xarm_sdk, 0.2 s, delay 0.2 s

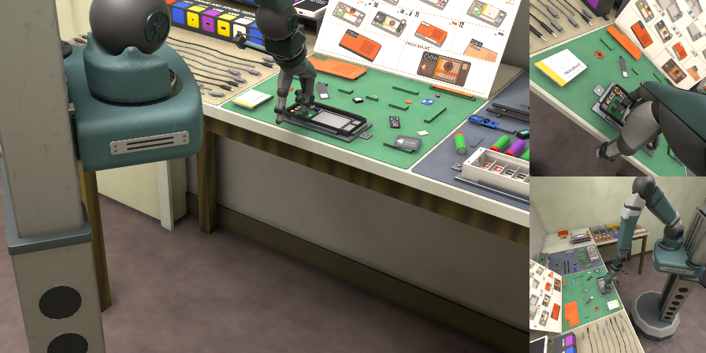R 402 256 32, -13 -9 -99, 81 56 -16, 48, tips 16 2 125, 14 87 126, 7 44 74. Base. Camera -99 -1131 767, 26 82 -51, 95 -30 0
arm.set_servo_cartesian([402.4, 256.1, 32.2, -170.9, -0.1, 124.5])
arm.set_gripper_position(426)
arm.move_thumb(15.6, 2.1, 124.5)
arm.move_index(14.2, 86.7, 125.6)
arm.move_middle(6.5, 43.6, 74.1)
base.move(0.0, 0.0, 0.0)

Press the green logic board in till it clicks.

arm.set_servo_cartesian([402.1, 251.6, 38.7, -168.1, 0.0, 124.0])
arm.set_gripper_position(451)
arm.move_thumb(15.5, 4.1, 123.0)
arm.move_index(15.5, 91.2, 120.9)
arm.move_middle(6.5, 43.6, 73.7)
